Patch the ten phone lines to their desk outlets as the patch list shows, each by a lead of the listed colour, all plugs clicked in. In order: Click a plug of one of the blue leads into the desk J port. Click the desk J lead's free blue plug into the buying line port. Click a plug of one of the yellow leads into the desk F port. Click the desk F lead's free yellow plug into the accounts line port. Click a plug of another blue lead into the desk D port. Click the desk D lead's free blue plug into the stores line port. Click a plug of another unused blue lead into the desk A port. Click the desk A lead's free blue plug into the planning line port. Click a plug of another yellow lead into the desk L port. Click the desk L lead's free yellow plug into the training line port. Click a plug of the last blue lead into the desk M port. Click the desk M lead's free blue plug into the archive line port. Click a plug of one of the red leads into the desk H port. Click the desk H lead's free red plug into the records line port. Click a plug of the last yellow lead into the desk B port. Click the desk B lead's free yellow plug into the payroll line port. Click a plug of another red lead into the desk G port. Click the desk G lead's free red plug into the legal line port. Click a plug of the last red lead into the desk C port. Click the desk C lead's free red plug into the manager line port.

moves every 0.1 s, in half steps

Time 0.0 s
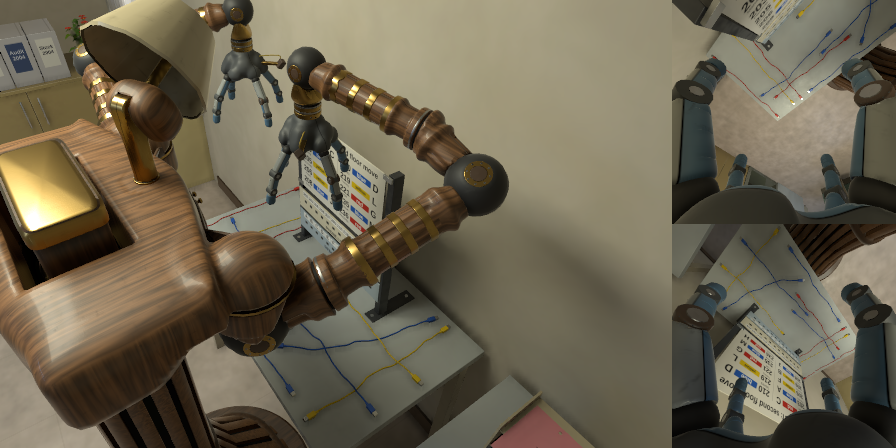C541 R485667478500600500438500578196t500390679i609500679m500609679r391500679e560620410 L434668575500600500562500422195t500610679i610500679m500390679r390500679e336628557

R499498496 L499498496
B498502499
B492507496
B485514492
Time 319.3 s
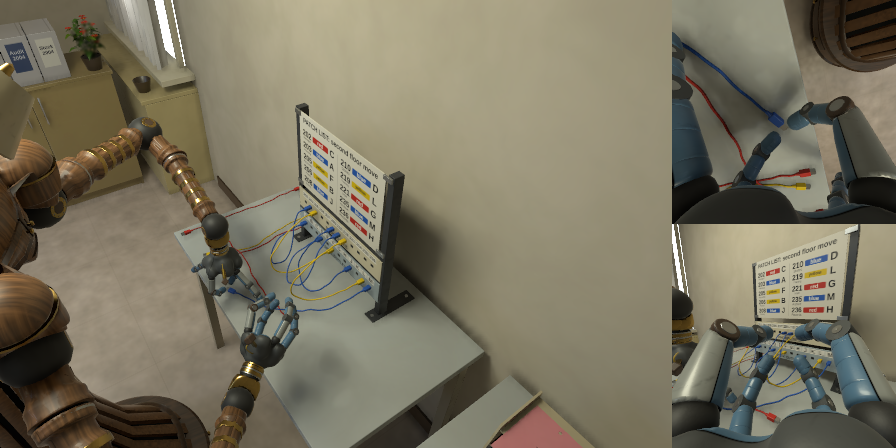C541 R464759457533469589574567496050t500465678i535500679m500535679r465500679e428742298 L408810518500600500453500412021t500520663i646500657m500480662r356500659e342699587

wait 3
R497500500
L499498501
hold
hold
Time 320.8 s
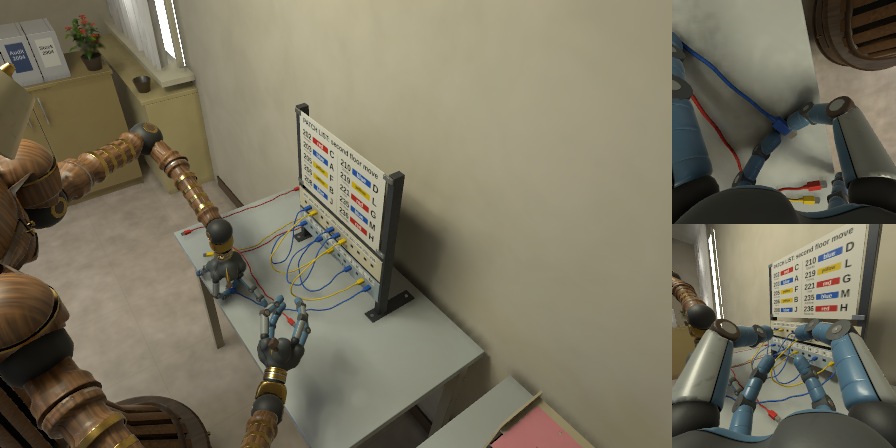C541 R470759456514470594573568511050t500465678i535500679m500535679r465500679e444723304 L410819521500600500452500412021t500520663i646500657m500480662r356500659e341704586

L499506499t500495500m500504500
L497504500m500504501
Lt500496501m500504501
Lt500499500i500500501m500502499
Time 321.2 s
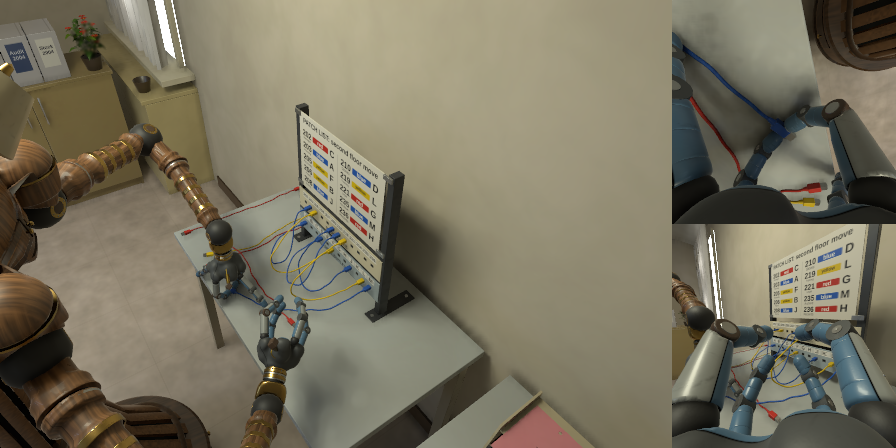C541 R470759456514470594573568511050t500465678i535500679m500535679r465500679e444723304 L410820521500600500452500412011t500514663i646500657m500483663r356500659e341705586

Lt500495497i496500504m500507495r502500501
Lt500492494i492500506m500513491r506500505
Lt500491494i493500506m500514491r508500507
R499498499 Li492500506r507499505
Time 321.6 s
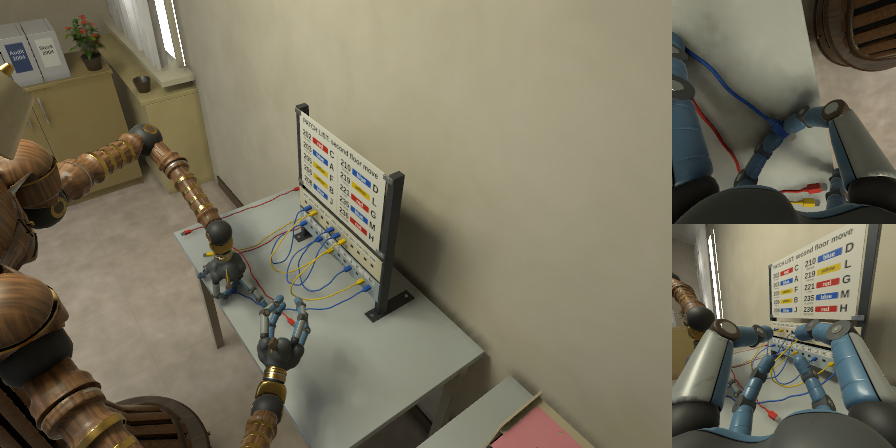C541 R470759456514470594573568511050t500465678i535500679m500535679r465500679e444723304 L410820521500600500452500412009t500513661i645500659m500484661r361501664e341705586

Lr508499506
L500502500r508499506
L500492500
L499480501i492500506r509499506
L497464500i492500506
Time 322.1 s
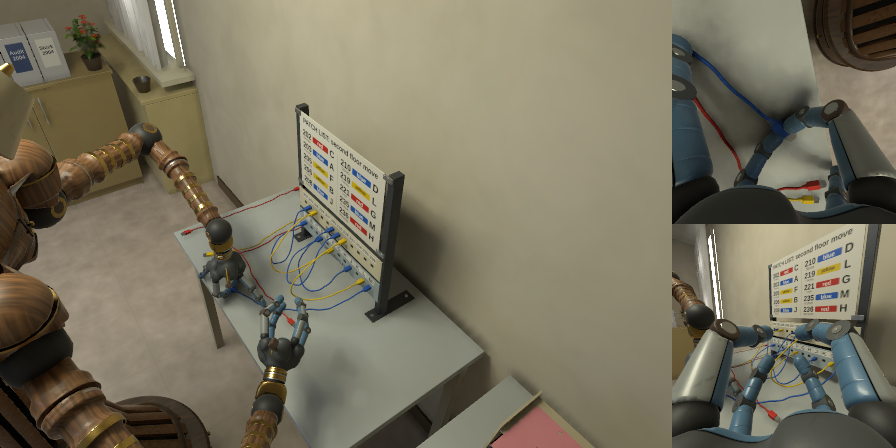C541 R470759456514470594573568511050t500465678i535500679m500535679r465500679e444723304 L410818521500600500452500412009t500513662i638500663m500485662r368500669e341704587

L499446499i492500505r504500503e503462503
L499420499i492500505r506500504e497444506
L503398497500502500500i492500505r505500503e496436504
Re504498504 L514386494501506501500i493500504r501500500e511426497
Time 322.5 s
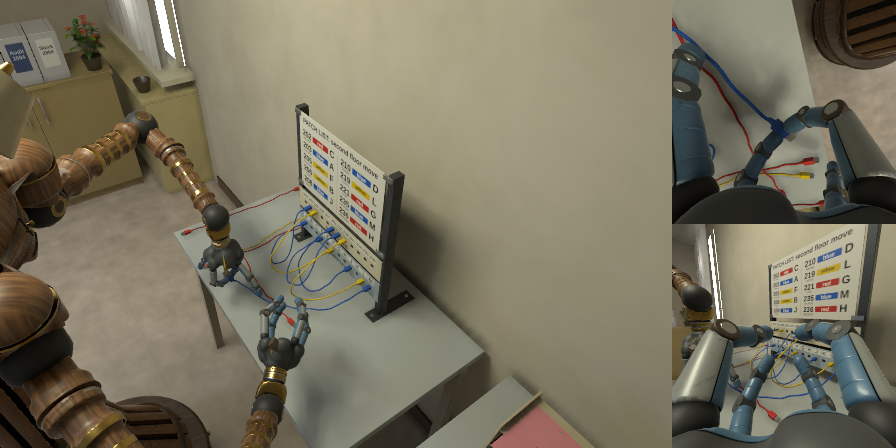C541 R470759456514470594573568511050t500465678i535500679m500535679r465500679e444723304 L410801521501600500452500412009t500513662i629500669m500485662r375500673e339692588

L530384487504516504500i493500504r500500499e537422489
L565400475508532506500i493500504r502500501e578432473
L595420465513548507500i494500503r505500503e619448452
L610436458514558508500i494500503r506500503e632458439
